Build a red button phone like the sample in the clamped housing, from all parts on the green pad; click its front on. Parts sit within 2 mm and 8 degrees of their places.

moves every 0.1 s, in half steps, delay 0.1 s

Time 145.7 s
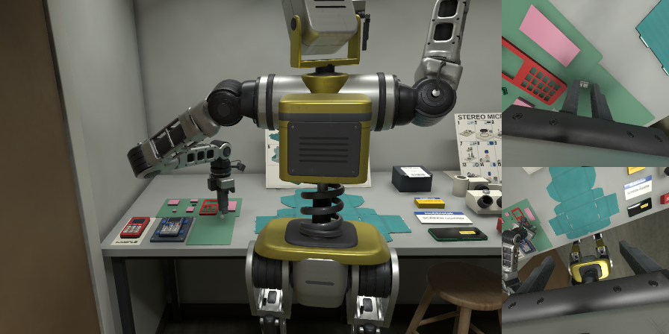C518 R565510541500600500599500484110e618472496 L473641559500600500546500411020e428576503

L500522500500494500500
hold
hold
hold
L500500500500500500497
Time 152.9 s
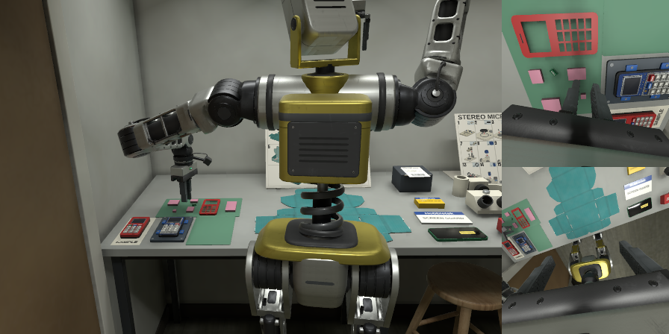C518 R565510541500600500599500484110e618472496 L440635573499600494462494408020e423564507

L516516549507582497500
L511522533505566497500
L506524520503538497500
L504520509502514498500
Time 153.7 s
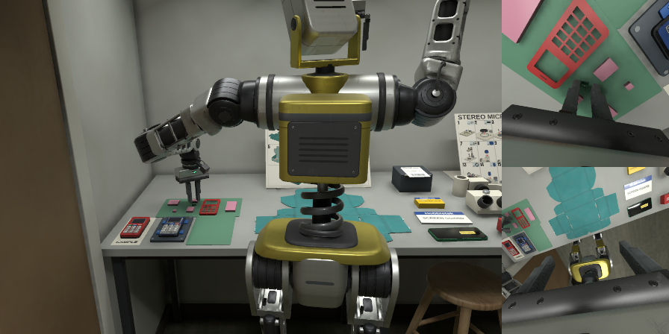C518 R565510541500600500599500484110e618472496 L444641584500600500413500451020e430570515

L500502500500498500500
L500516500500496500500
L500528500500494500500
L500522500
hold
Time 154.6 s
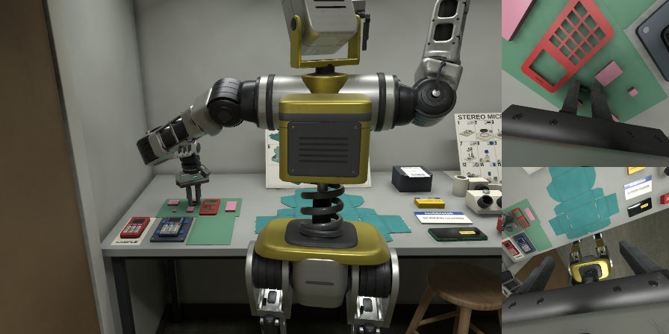C518 R565510541500600500599500484110e618472496 L444645585500600500414500449020e432571516

L500500500500500500497
hold
L500500500500500500497
hold
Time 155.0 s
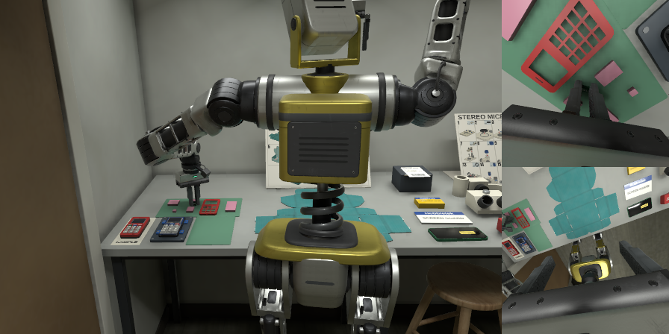C518 R565510541500600500599500484110e618472496 L444645585500600500414500449012e432571516

L500500500500500500497
hold
L500492500
L500480500
L497466495498486500500
L493454484494460501500
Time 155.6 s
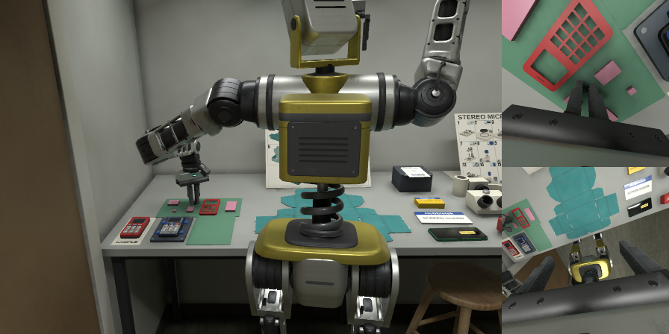C518 R565510542500600500599500484110e618472496 L444643585500600500414500448012e431571515

L489460467490436500500
L484478451488418499500
L482490443488410497500
L480494440489408494500e466468460
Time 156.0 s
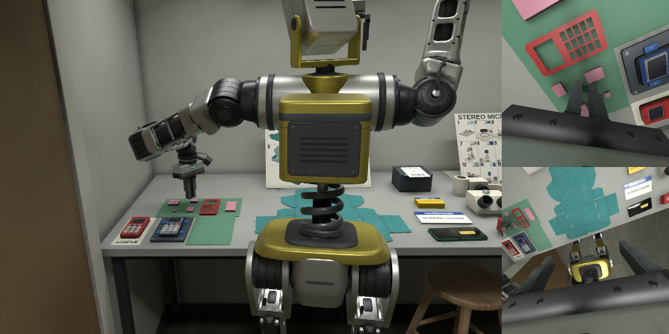C518 R565510542500600500599500484110e618472496 L442635578502600494445496417012e426567512

L478496440490408492500e464458457
L478498440490408490500e465450455
L480500440490410488500e465432453
L480500440492410488500
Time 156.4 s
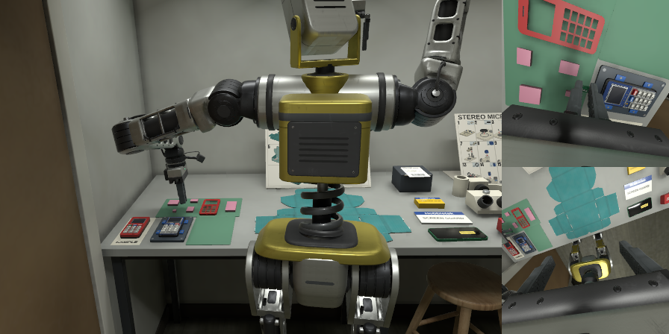C518 R565510542500600500599500484110e618472496 L437634565513599491510490401012e419558502

L482500441495408487500
L484502441497410485500
L482504443501410486500
L478506442503408488500
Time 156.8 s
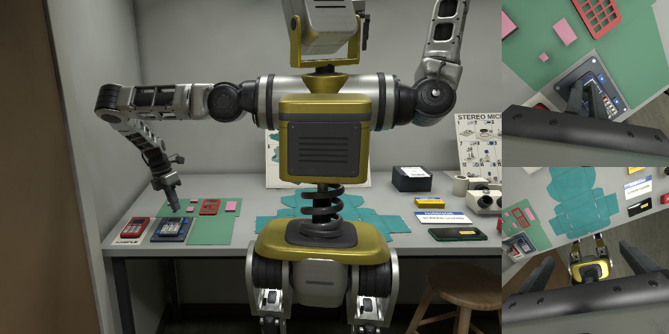C518 R565510541500600500599500484110e618472496 L434635552526597501569482430012e414533498

L476506450504412491500
L482506461506424491500e497482469
L491508476504448493500e493500466
L497512487501478496500e494510480
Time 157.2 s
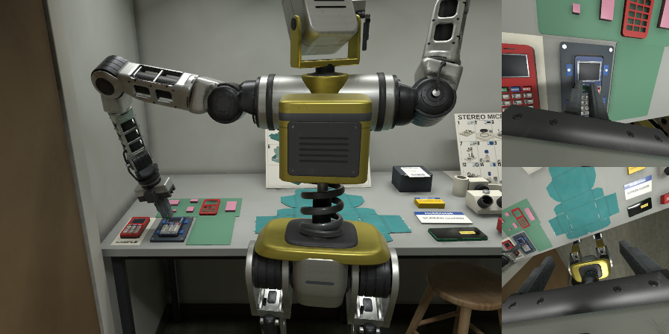C518 R565510541500600500599500484110e618472496 L429636540525594523597477489012e415520494

L500512492500496500500e497510495
Le498504498
hold
L500500500
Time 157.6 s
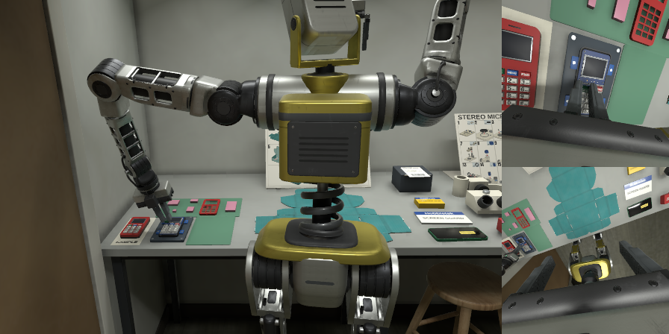C518 R565510542500600500599500484110e618472496 L429638539525594525597476494012e414521493

hold
L500504500
L500510500
L500512500
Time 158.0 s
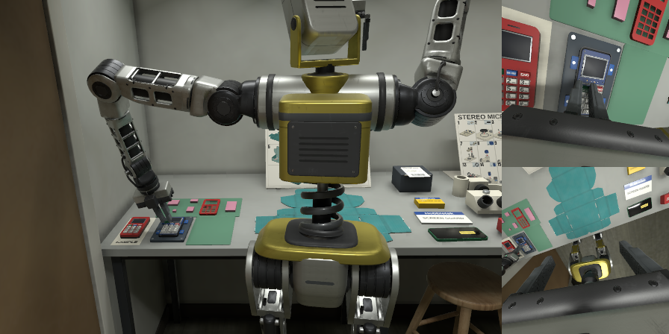C518 R565510541500600500599500484110e618472496 L429638539525594525597476494012e414522493

L500508500
L500504498
L498502498
L498502498496500499500
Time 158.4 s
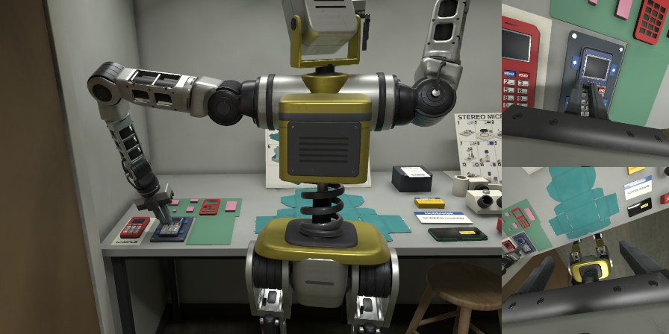C518 R565510541500600500599500484110e618472496 L429640538525594525597476494012e414524493

L500502498489500502500
L500502500483502502500
L502502500479502504500e502508517
L502502500479502504500
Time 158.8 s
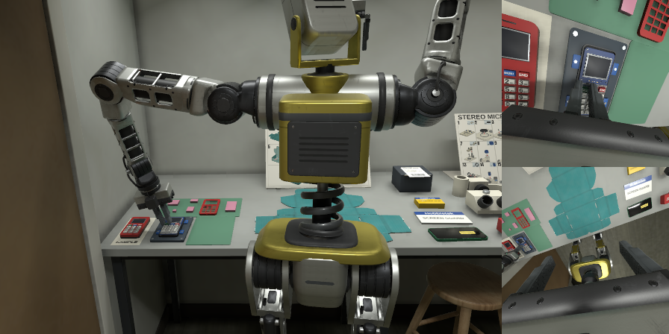C518 R565510542500600500599500484110e618472496 L429640538524596516597477495012e415523496

L500502502481502504500
L497500503485502503500
L498500502
hold
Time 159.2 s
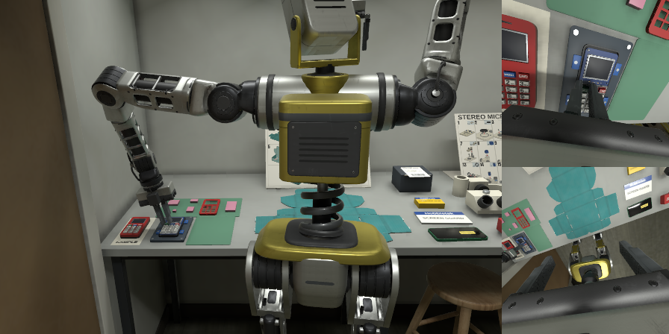C518 R565510542500600500599500484110e618472496 L429641539522598503598478497012e415526498

hold
hold
L500500502500500500508
hold
L500500500
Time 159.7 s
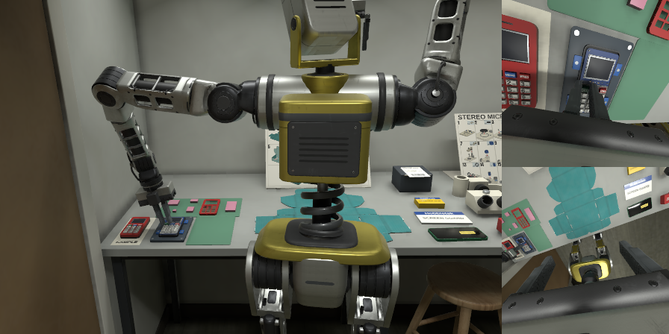C518 R565510541500600500599500484110e618472496 L428641539522598503598478497020e415527498

hold
L500494500
L500482500
L510474500500500502500
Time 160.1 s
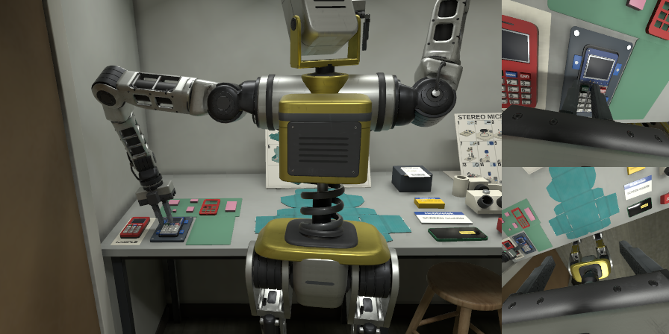C518 R565510542500600500599500484110e618472496 L428640539522598503598478497020e415526498

L527476500499500506500
L549484501500500510500
L573490502499500512500
L590494501497500512500e509500533
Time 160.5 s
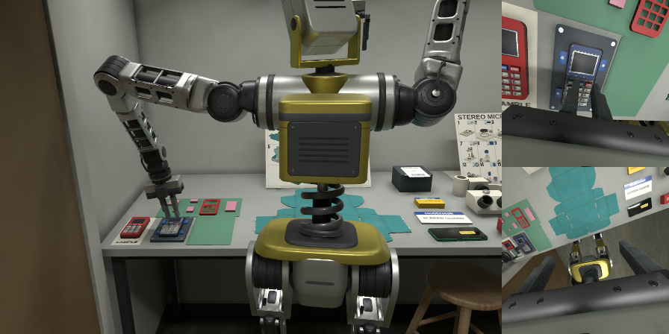C518 R565510541500600500599500484110e618472496 L436635539516599503599484497020e416520500

L594496500495500511500
L582500502498500510500
L559502503500498508500
L543504501501498506500
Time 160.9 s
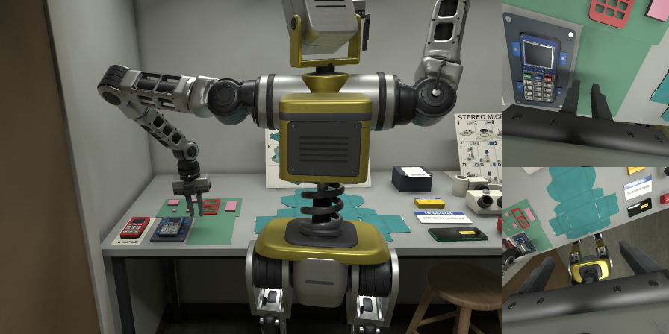C518 R565510542500600500599500484110e618471496 L456635539507600501600493497020e415531501

L536504502501500506500e491630430
L536504502499500506500e507632442
L541506501498500508500e521612472
L541508501498500508500
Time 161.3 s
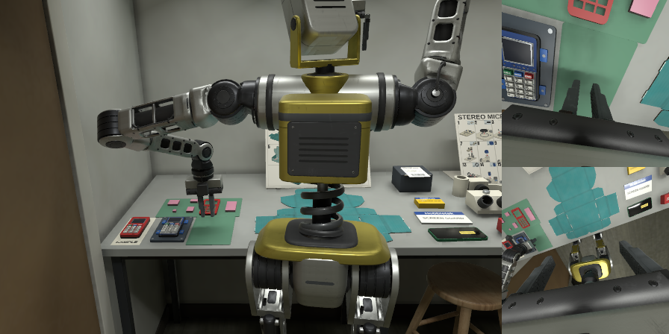C518 R565510541500600500599500484110e618472496 L463635540504600500600496497020e415551491

L528506502499500506500
hold
hold
hold
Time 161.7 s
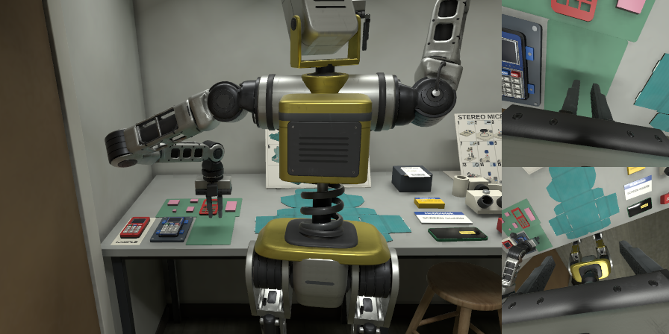C518 R565510542500600500599500484110e618472496 L468636540500600500600500497020e419564490

L496496518500500500540
L491492539500500500540
L486492562500500500529
L482492582
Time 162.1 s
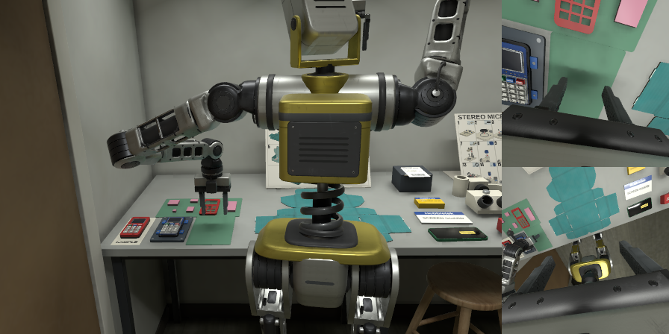C518 R565510541500600500599500484110e618472496 L467635546500600500600500497061e419565492

L480494592
L480498592
L480504592
L481510588
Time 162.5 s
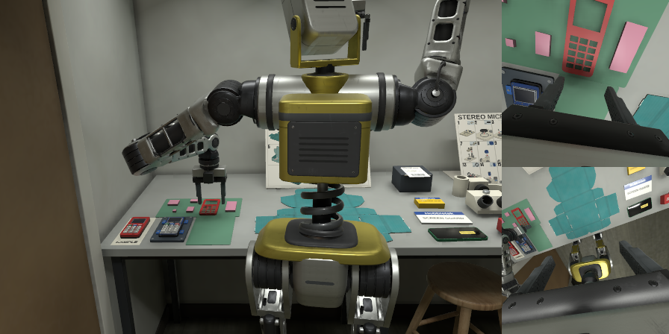C518 R565510541500600500599500484110e618472496 L462634565500600499600500497069e426573501

L484518570
L487524548502500500500
L494524527
L497520512
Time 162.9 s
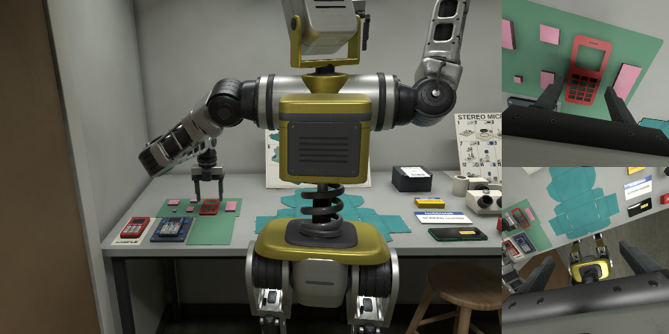C518 R565510542500600500599500484110e618472496 L459639579500600499600500497069e434578511

L499512504
hold
hold
hold
L498518500
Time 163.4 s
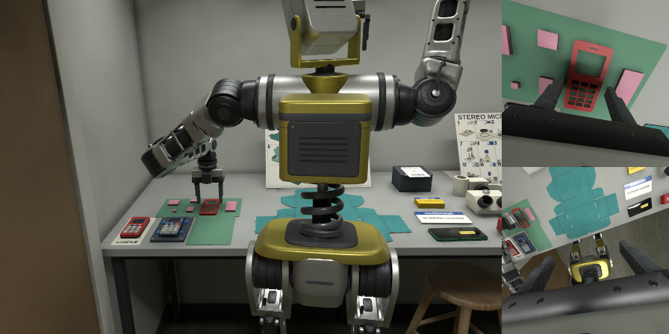C518 R565510541500600500599500484110e618472496 L459641580500600500600500497069e435579512

L500534500
L500526500
hold
L500500500
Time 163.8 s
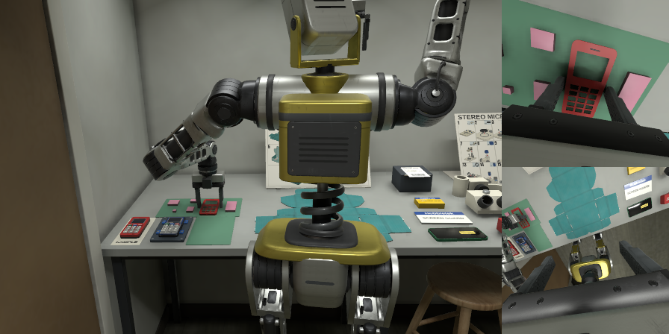C518 R565510542500600500599500484110e618472496 L459645580500600500600500497069e436581512

hold
L500500500500500500492
hold
L500500500500500500492
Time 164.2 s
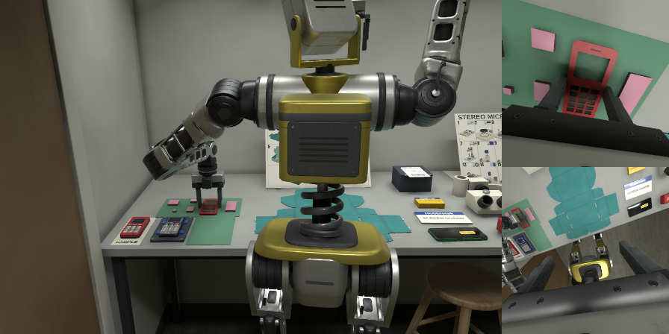C518 R565510542500600500599500484110e618472496 L459645580500600500600500497062e436581512

hold
L500498500
L500486500
L498472498
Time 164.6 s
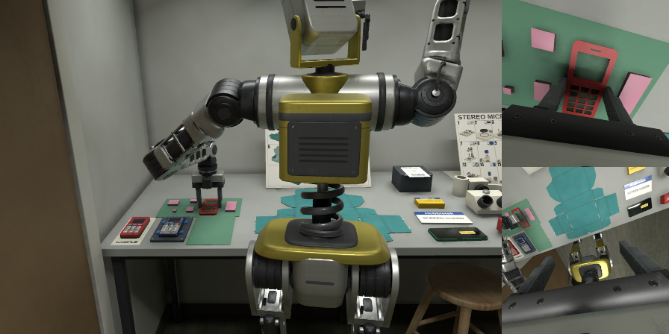C518 R565510542500600500599500484110e618472496 L459645580500600500600500497062e436581512

L489454483
L476448462
L457462433
L445482414
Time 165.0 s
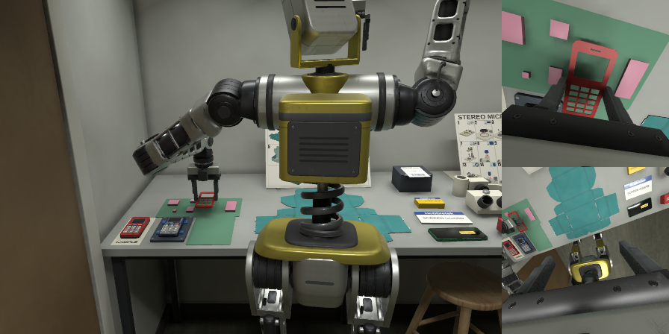C518 R565510542500600500599500484110e618472496 L455635574500600501600500497062e431576508

L444494412e433408432
L447498417e440370458
L452502422e456334494
L457506425e482328525
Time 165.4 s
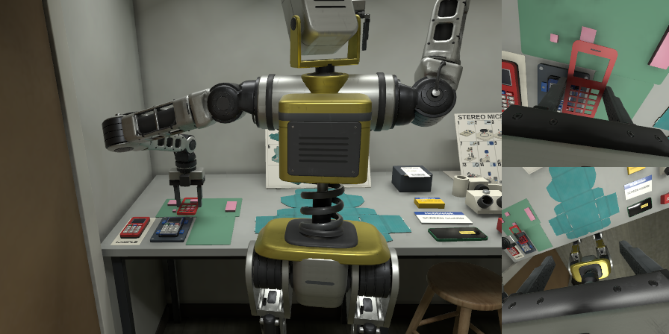C518 R565510541500600500599500484110e618472496 L442634553500600500600500497062e414546495

L456508429e505358534
L460516440e510416521
L467524454
L481524473
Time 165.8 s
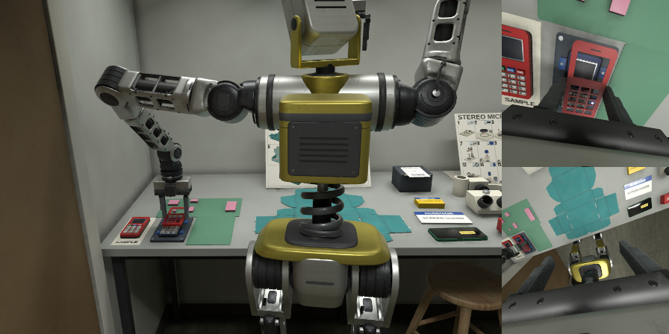C518 R565510542500600500599500484110e618472496 L435637541500600500600500497062e415526500

L492518488
L497510495
hold
hold
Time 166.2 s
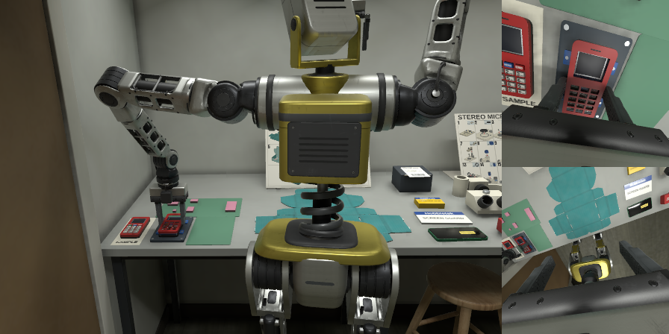C518 R565510541500600500599500484110e618472496 L433641538500600500600500497062e415527500

hold
L502500502
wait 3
L500504500
L500508500
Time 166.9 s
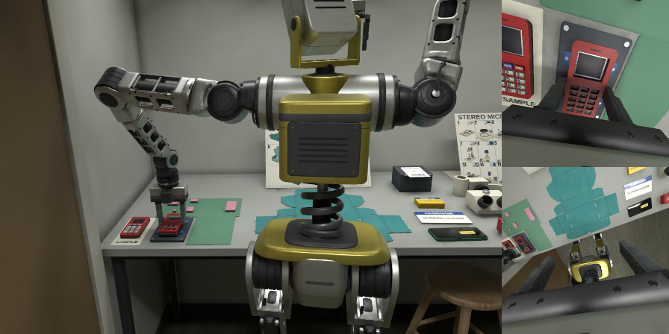C518 R565510541500600500599500484110e618472496 L433641538500600500600500497062e415527500

L500508500
L500504500
L500502500
hold
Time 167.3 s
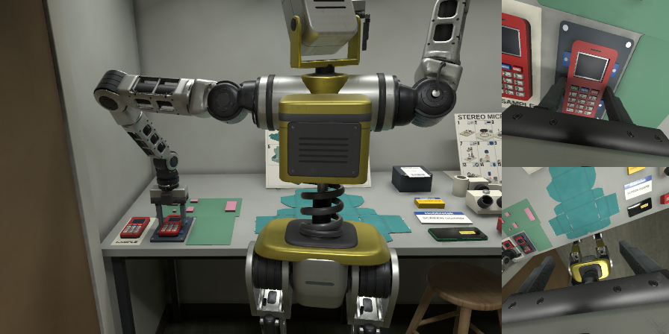C518 R565510541500600500599500484110e618472496 L433642538500600500600500497062e415529499

hold
hold
L500506500
L500512500
L500518500
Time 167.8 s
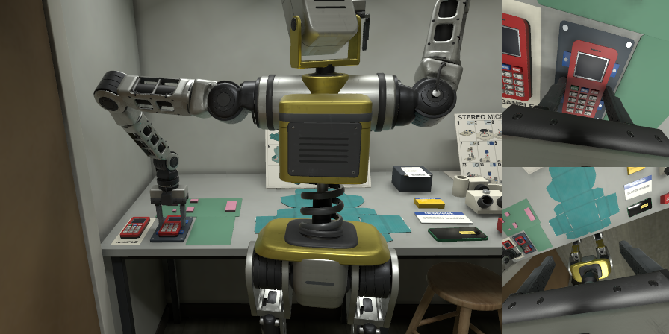C518 R565510541500600500599500484110e618472496 L433642538500600500600500497062e415529499

L500524500
hold
L500520500
L500512500
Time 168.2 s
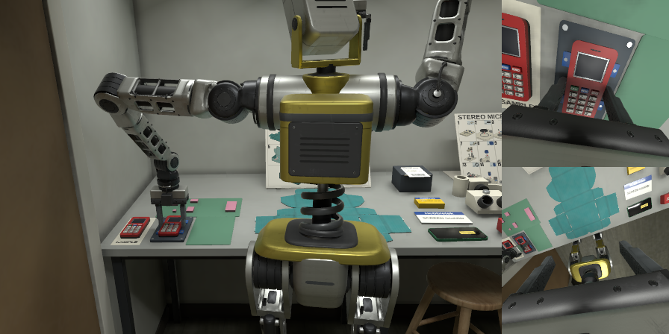C518 R565510541500600500599500484110e618472496 L433643538499600500600501497062e415531499

L500502500
L500498500
L500494500
hold
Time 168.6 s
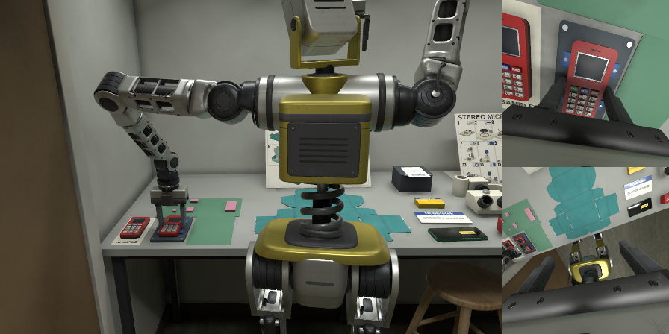C518 R565510542500600500599500484110e618472496 L433643538499600500600501497062e415530499

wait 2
L500496500500500498513
hold
L500492500
L500488500
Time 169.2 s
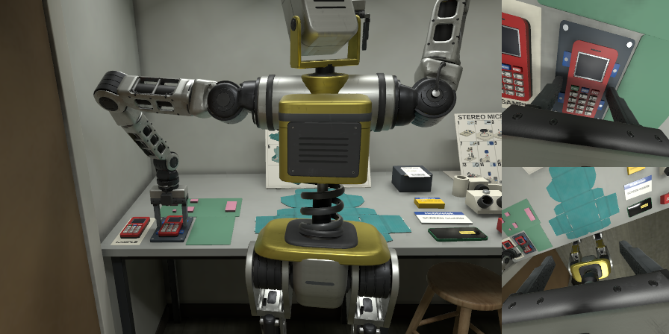C518 R565510541500600500599500484110e618472496 L433642538500600500600500497075e415529499

L502476500
L502462500
L500446508
L501436515
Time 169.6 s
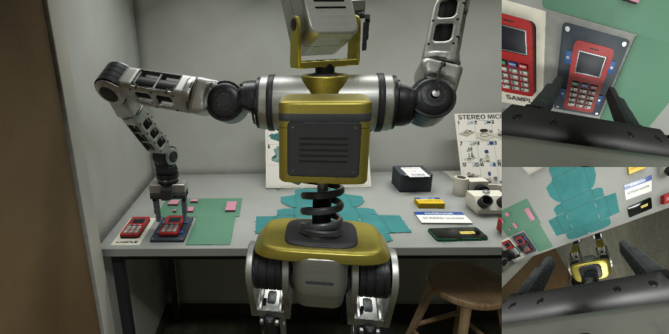C518 R565510542500600500599500484110e618472496 L433637538500600500600500497075e416522501

L501440515
L500452510
L499472504
hold
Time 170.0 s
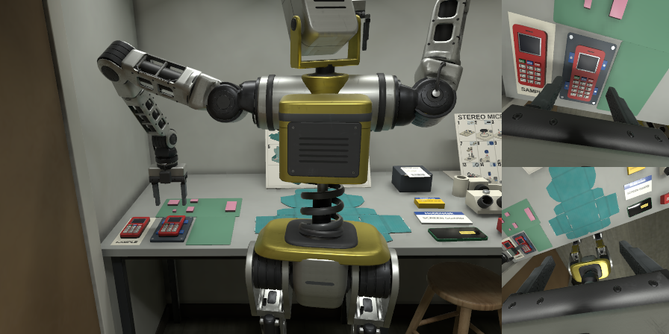C518 R565510541500600500599500484110e618472496 L433624541500600500600500497075e419511501

hold
hold
hold
hold
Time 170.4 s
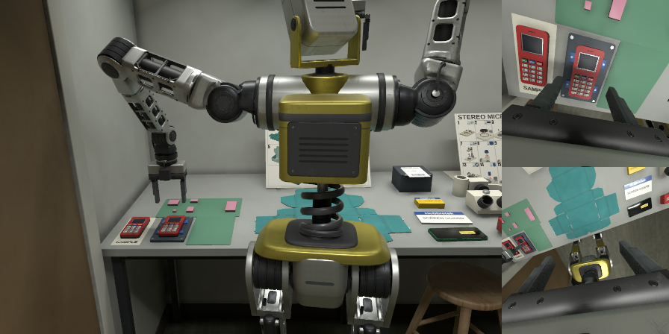C518 R565510542500600500599500484110e618472496 L433623541500600500600500497075e420510501

hold
hold
hold
hold
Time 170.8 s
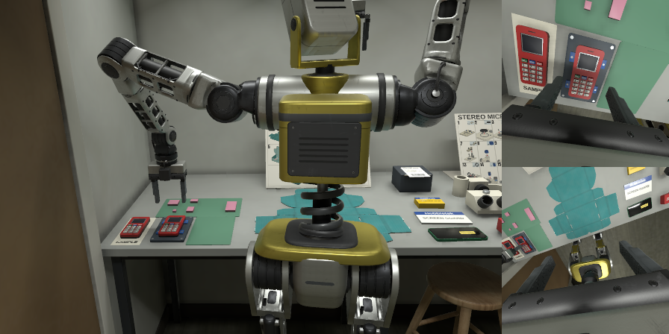C518 R565510541500600500599500484110e618472496 L433623541500600500600500497075e420510501

done
